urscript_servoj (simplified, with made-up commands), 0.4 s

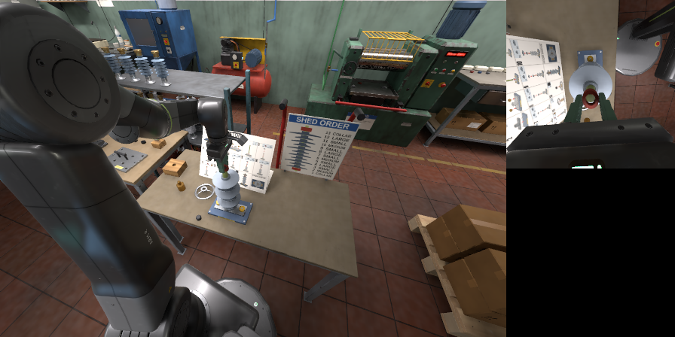R joints 66 24 88 0 68 -78, 185 -434 309, 0 0 -100, -21 98 0, 30. Torso joints 460. Base. Head -62 45. Camera -132 -74 764, 33 -63 -71, -89 -46 0
servoj([1.1459, 0.4192, 1.5314, 0.0009, 1.1865, -1.3610])
rq_move(186)
set_torso([0.460])
set_base([0.000, 0.000, 0.0000])
set_head([-1.0886, 0.7837])

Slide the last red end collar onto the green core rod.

servoj([1.1463, 0.4297, 1.5351, 0.0016, 1.1782, -1.3614])
rq_move(192)
set_base([0.000, 0.000, -0.0002])
